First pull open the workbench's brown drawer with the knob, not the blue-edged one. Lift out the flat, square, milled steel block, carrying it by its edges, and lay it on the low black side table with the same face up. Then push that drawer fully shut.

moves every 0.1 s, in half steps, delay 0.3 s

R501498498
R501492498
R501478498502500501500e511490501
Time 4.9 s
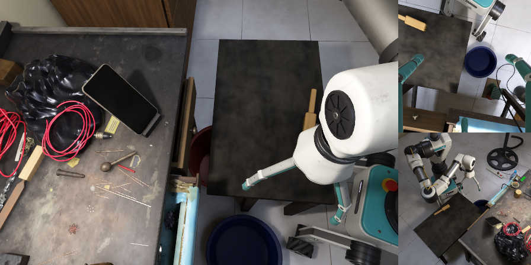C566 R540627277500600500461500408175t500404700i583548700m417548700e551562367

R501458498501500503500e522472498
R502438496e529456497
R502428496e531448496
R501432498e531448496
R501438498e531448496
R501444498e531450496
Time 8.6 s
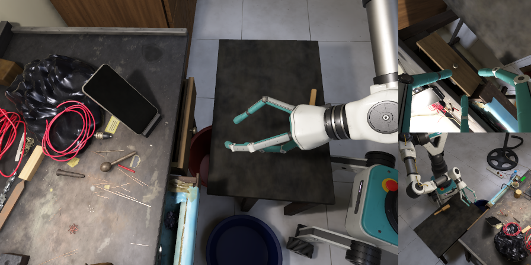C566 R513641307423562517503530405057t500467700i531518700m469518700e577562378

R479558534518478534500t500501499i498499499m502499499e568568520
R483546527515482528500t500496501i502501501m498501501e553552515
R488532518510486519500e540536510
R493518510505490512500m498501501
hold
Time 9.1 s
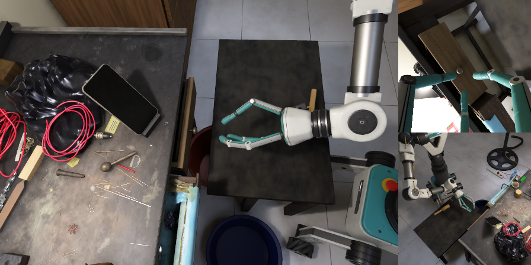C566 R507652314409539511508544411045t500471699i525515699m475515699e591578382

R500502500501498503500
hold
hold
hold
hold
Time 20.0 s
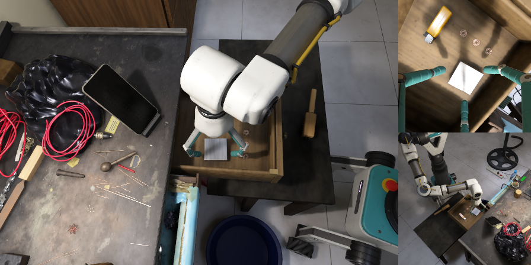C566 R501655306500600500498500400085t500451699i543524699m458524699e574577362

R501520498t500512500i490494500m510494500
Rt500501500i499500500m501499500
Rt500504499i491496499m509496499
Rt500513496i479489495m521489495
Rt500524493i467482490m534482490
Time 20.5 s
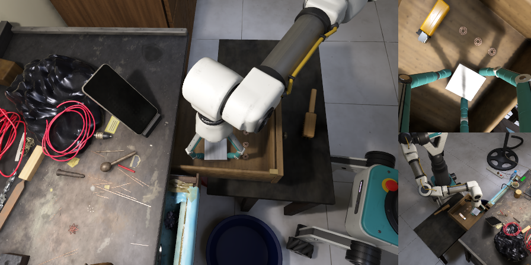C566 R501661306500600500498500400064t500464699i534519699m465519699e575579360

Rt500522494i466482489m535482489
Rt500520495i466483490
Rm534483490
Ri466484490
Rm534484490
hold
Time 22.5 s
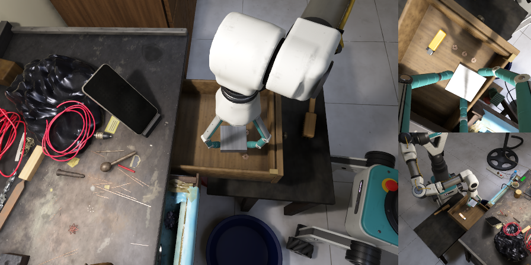C566 R514637304499600500498500400058t500469697i533517699m466517699e577573371

R641496477e533496540
R640502479e534506534
R636514479e540522523
R613546483
R586578487t500518495i464485489m536485489
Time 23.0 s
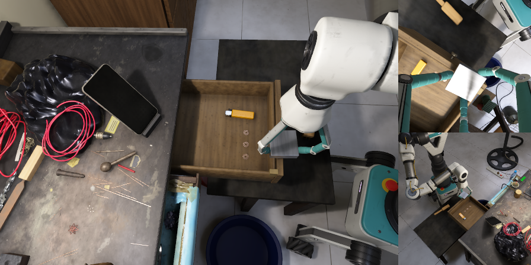C566 R544637299499600500498500400058t500469697i533517699m466517699e587576380

R555608491
R532624495
R518632496
R513632498
R511624497e546552486
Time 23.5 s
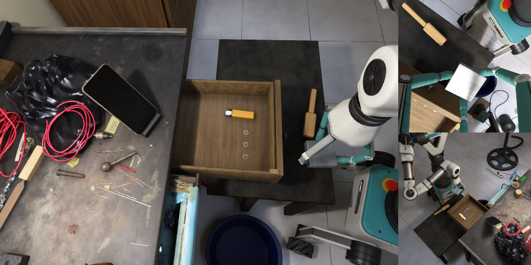C566 R563650296500600500498500400058t500469697i533517699m466518699e596585381

R510610498
R508590498t500517496i464486489m537486489
R505572498
R504554497
R503540499
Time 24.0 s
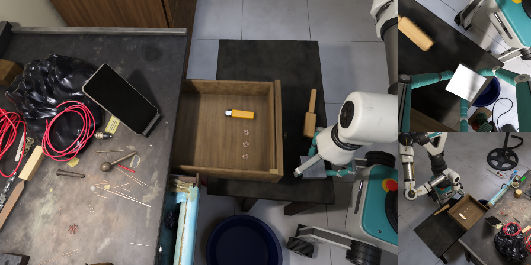C566 R565676296500600500498500400058t500469697i533517699m466518699e604595378

R501530498
R501522498
R501512498
Ri463487489
hold
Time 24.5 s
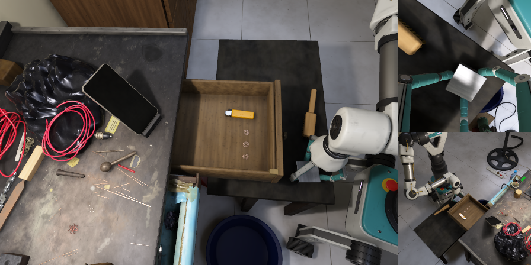C566 R566687296500600500498500400058t500469697i533517699m467518699e606598376

hold
R501504498t500509498i481493496m519493496
Rt500499500i500499500m501500500
R503502499i501500500m499500500
R503502499t500499500i501501500m499501500
Rt500498500i501501500m499501500
R501498498t500497500i502502500m499501500
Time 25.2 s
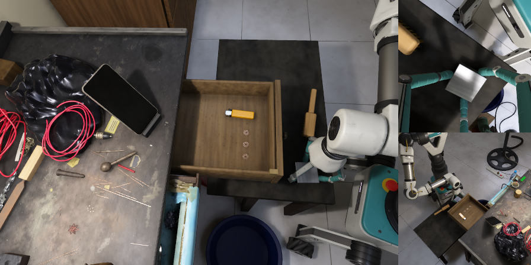C566 R565687296500600500498500400061t500468697i534517699m465518699e607598376

R501484498t500489501i507505500m493505500
R500466500t500488502i506505501m493506501
R500438504502496505500i503503501m496504501
R498420508503492511500t500496501i500501501m501501501
R496418516506484519500
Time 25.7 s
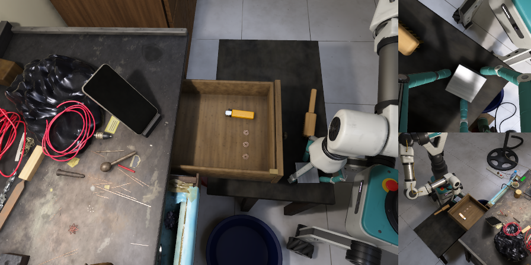C566 R566686296500600500498500400079t500457698i541522699m458523699e606598376

R494428524508476527500
R490442531512470533500
R491452534513468536500e514470542
R491458534513468536500i500501500e519470542
R490460536513468536500
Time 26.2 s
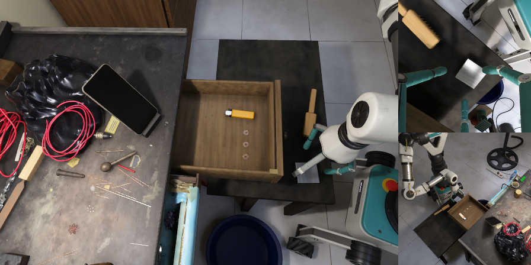C566 R564672300486599503510504401081t500453699i541523700m459524700e607593382

R487462534513468536500
R479464534513470536500
R468470531510474532500
R457476525507478524500
R445482518505486516500
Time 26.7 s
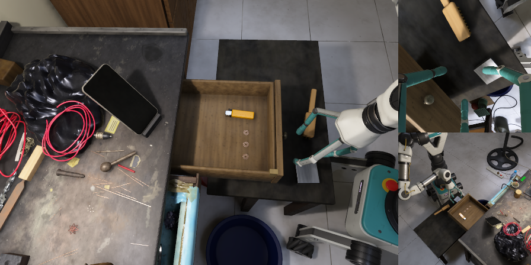C566 R559664307461592506528518406081t500453699i541524700m459524700e611588390

R434488513
R426494508502496505500e472476501
R418496506e465478497
R400496506502500505500e457476491
R381496507501500507500t500497501m499499500e453478486
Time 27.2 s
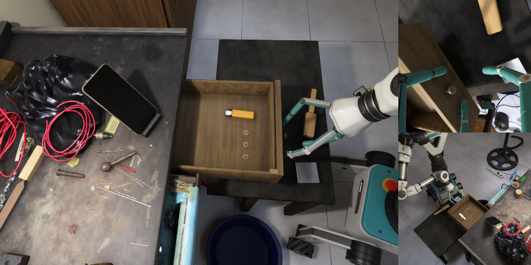C566 R548661311451587505535525410081t500454699i541524700m460524700e611583393

R365496507501500507500e447478481
R355496509501500507500m498499500e444478477
R349496511500498509500t500496500e442478474
R348496510500500509500
R348496510500500509500t500496500
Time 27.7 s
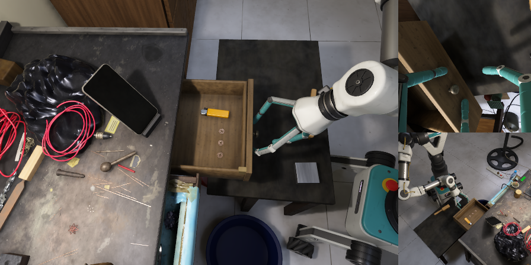C566 R529661313448585505534526410080t500455700i541524700m460524700e603580391

R352494510501500507500t500495500m498499500
R364494509
R383492508t500495500m497499500
R409492506500500504500t500495500m497499499
R435494504
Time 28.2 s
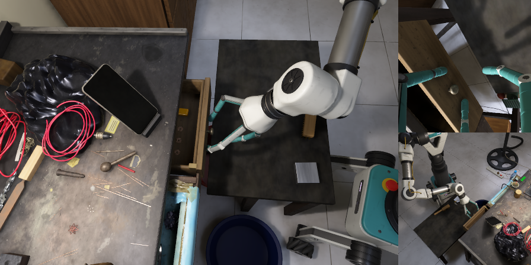C566 R497661316444583505533528410081t500454699i541524700m460524700e590576382

R455494503
R467494503
R472496501e485490490
R475496500m498500501
R481496501
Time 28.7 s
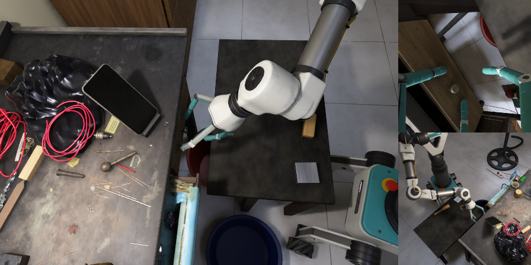C566 R484660317443582505533528410082t500453699i541524700m459523699e585575378

hold
hold
Rt500494501
hold
Rm496498501
R494496499
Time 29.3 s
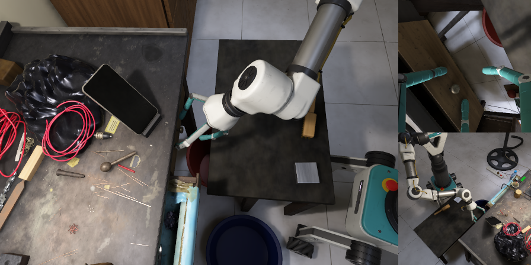C566 R482660318443582505532528410081t500454699i541524700m460525699e583574377

R505490498t500493501m496497501
R522482498
R550468495
R576458493t500498500
R593452491t500504500m502501500
R595452492t500505499m502502499
R581460493m502502499
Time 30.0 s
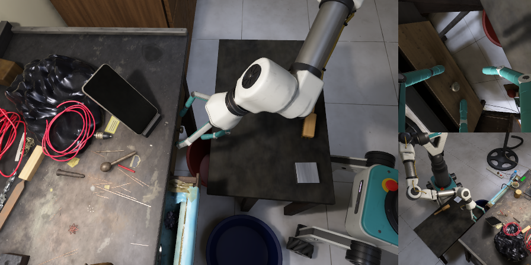C566 R486657317442581505532529410086t500447700i541524700m456522700e586573381

R560470493
R537480495
hold
hold
hold
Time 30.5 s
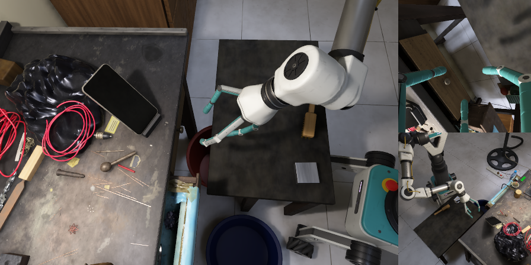C566 R501650316442581505532529410082t500452699i541524700m459524699e591572387

R501498498
hold
hold
hold
hold
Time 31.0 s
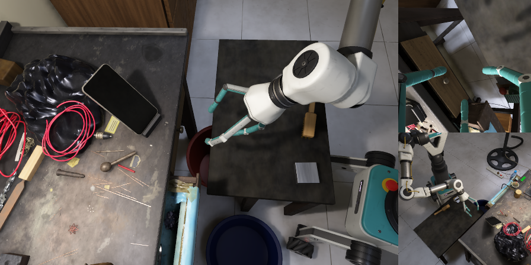C566 R503649316442582505532529410082t500452699i541524700m459524699e592572387

hold
hold
hold
hold
hold
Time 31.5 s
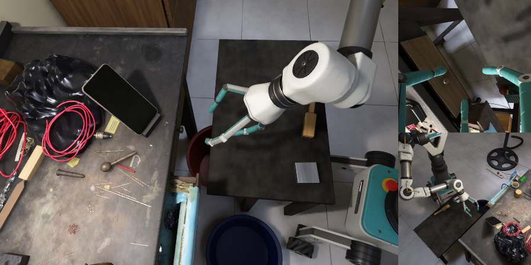C566 R503649316442582505532529410082t500452699i541524700m459524699e592572387

done
